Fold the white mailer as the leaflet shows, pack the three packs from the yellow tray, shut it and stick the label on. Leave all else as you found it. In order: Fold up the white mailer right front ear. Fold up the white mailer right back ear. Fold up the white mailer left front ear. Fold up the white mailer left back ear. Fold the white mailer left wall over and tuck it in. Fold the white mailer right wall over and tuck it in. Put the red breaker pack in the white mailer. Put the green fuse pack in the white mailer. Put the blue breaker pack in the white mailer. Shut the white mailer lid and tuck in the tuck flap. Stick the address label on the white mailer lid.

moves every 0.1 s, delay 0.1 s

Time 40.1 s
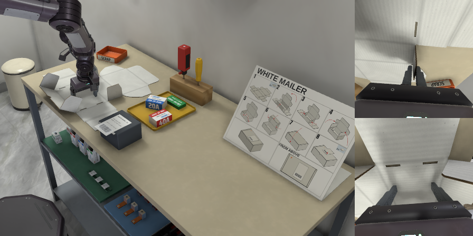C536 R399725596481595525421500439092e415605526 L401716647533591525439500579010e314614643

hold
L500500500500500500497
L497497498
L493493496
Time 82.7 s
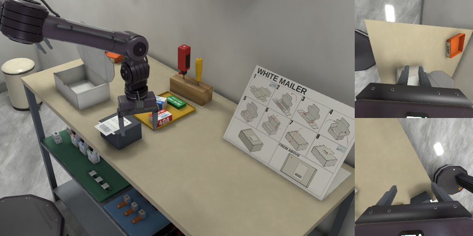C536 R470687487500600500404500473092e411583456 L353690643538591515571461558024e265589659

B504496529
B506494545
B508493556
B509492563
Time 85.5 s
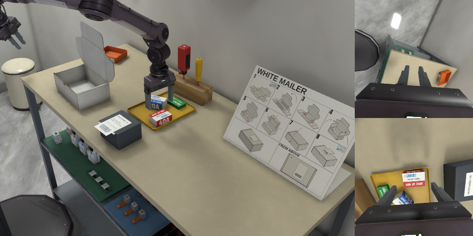C536 R484705555500600500421500439092e442590511 L319690655530591528545461580024e230589638

hold
hold
R499513500
R499528500
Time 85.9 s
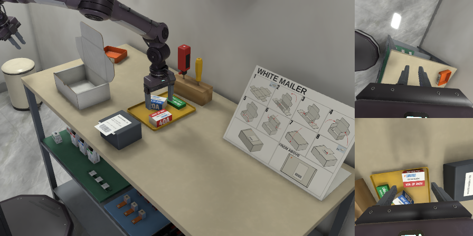C536 R484705555500600500421500439092e442591512 L318690655530591528545461580024e230589638

R499532500
R499527500
R499521499
R499514499
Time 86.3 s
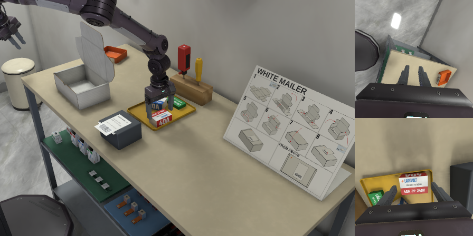C536 R484718555500600500421500439092e441597518 L319690656530591528545461580024e230589638

R499507499
hold
hold
R498498500500500500496
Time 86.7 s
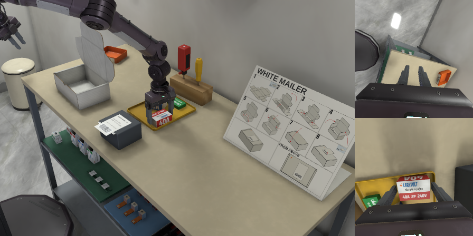C536 R484722555500600500421500439092e441600520 L318690655530591528545461580024e230589638

hold
hold
R499499499
R499499499500500500496
hold
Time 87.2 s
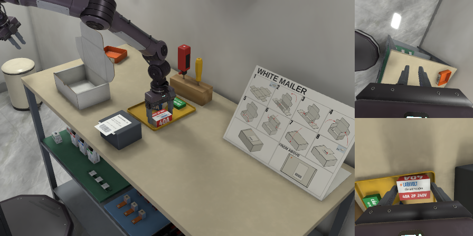C536 R484722555500600500421500439088e441600520 L318690655530591528545461580024e230589638

R498499499500500500496
hold
R499499499500500500496
hold
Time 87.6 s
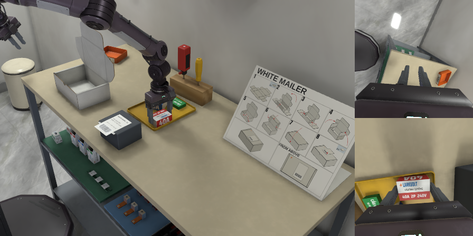C536 R484722555500600500421500439080e441600520 L318690655530591528545461580024e230589638

R498497500500500500496
R498489500
R499479500
R500472499500500499506
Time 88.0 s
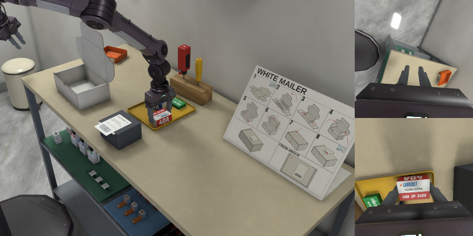C536 R484719555500600500421500439076e441597518 L319690655530591528545461580024e230589638

R498470499e504482490
R498480499
hold
hold
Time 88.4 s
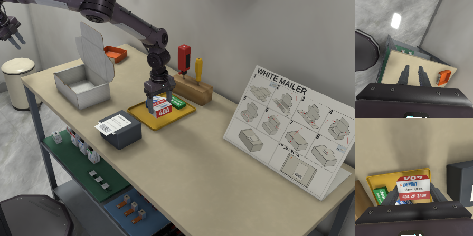C536 R484710555500600500421500439076e442592514 L318690655530591528545461580024e230588638

hold
hold
hold
R487477502501500500500
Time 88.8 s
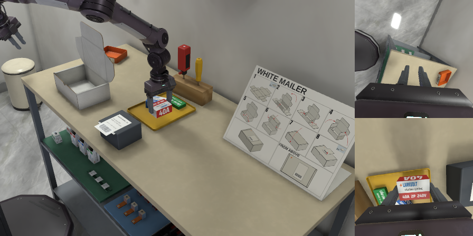C536 R484710555500600500421500439076e442592514 L319690655530591528545461580024e231588638

R474458505503500499500
R459460508504500498500
R447473510505500498500
R442481513505500497500
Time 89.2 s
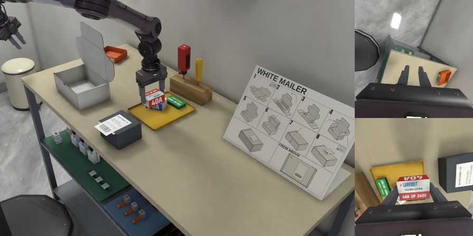C536 R474698557502600504421504439076e441586501 L319690655530591528545461580024e230588638

R442486515506500497500
R442491514506500498500
R441494514506500498500
R440499514506500498500
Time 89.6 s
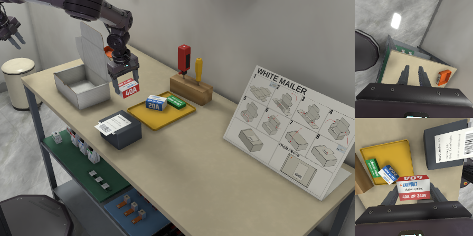C536 R446691564507599513421514440076e438584491 L318690655530591528545461580024e231588638

R441503514506500498500
R443504519505500498500e509507525
R446504526503499499500
R453503536501499500500
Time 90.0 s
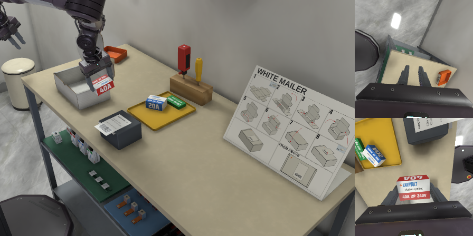C536 R423692571510597520422520441076e440586496 L318690655530591528545461580024e231589638

R458503542500500502500
R463502547499500503500
R465501548498499503500e493511569
R466500548498499503500e487509566
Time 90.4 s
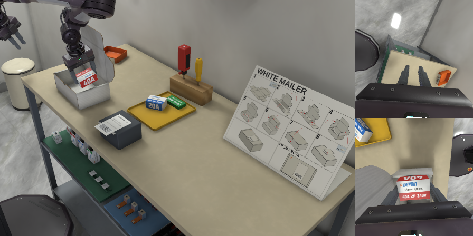C536 R405694589508598521422519441076e442593523 L319690656530591528545461581024e231589638

R466500549498500503500e481510562
R466502549497500504500e476510558
R468503545498500503500
R480501527499500502500
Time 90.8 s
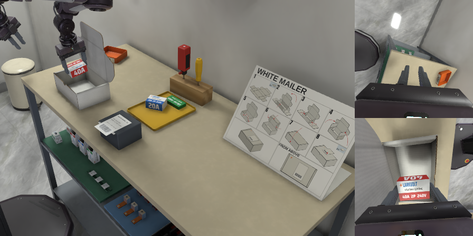C536 R388695614502599516421511440076e432598555 L318690656530591528545461580024e230589638

R493500507
hold
hold
hold
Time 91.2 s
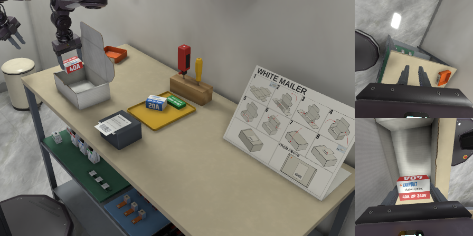C536 R385696619501599515421510439076e430598557 L318690656530591528545461581024e230589638

hold
R501500500
hold
hold
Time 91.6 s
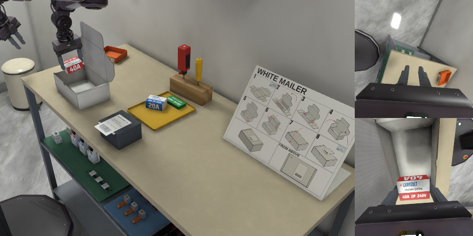C536 R385696619501599515421510439076e430598557 L318690656530591528545461581024e230589638

R501499498
hold
hold
R500522503493500500500
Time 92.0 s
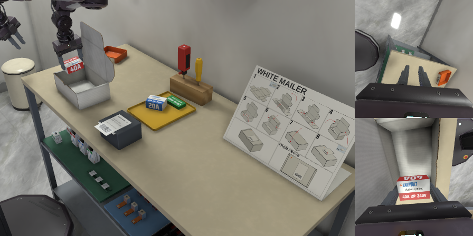C536 R385696619501599515421510439076e431598557 L318690656530591528545461580024e230589638

R499543507488499500507
R498548506490499501500
R499542502494500500500
R500533498e483515509
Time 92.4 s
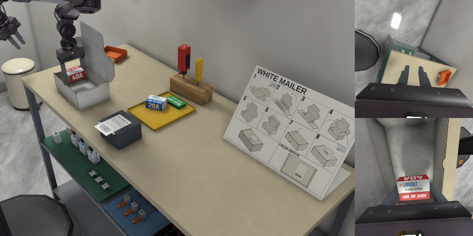C536 R385711621500600502422501438076e422606565 L318690656530591528545461581024e230589638

R501523497500500500511e489509505
R502511497
R500499498501500500500
R500473499503500500500
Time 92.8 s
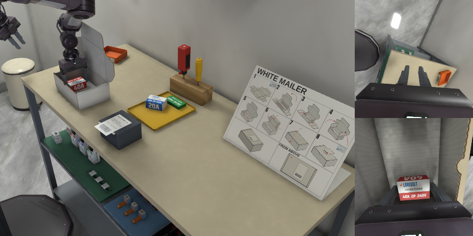C536 R385722621500600500421500438087e417610568 L318690655530591528545461580024e230589638

R502451497506500500500
R509450486511500499500
R518461471513500497500e538477457
R526476458509500497500e533481452
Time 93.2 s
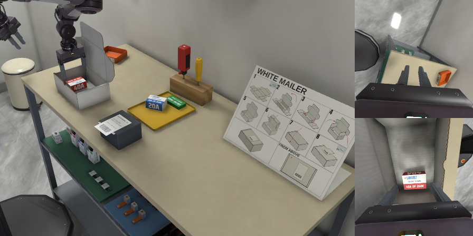C536 R387706619501600509422507438087e427603560 L318690656530591527545461581024e230589638

R531489450505500497500e527486448
R533496448503501497500e522488444
R534497447502501497500
R533496447501500497500
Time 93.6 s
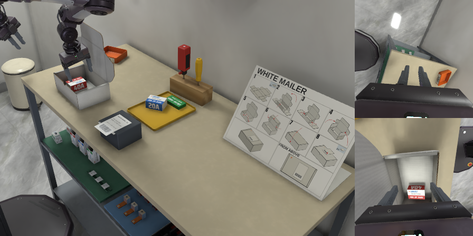C536 R400699599507598520422517440087e440596536 L318690655530591528545461580024e230589638

R534496448502501497519
R540497456503506498500
R548499466504512500500
R555502484505520502500
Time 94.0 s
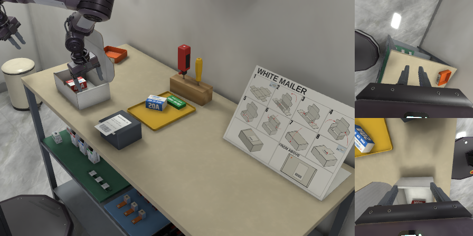C536 R418698576512597523419523446098e441588501 L318690655530591528545461580024e230589638

R559504501506526503500
R560505511507529504500
R561505513507531505500
R560505513507531505500e504502515
